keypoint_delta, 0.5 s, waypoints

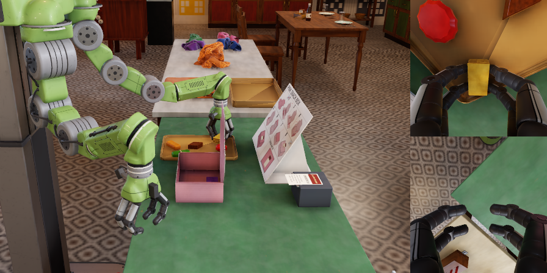R -148 637 935, 0 100 0, 65 0 76, 34, tips 18 -25 131, 18 25 130, -18 25 131, -18 -25 131. L 71 773 1835, 0 100 0, -85 0 52, 30, tips 19 22 146, 18 -24 146, -18 -24 146, -18 23 146. Base. Camera 797, 0 39 92, 100 -1 0

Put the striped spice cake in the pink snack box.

R500500500503500504497500497i500500500m500499500r500500500 L501459500515500491484500509t500495498i500508498m500507498r500495498 B500500500
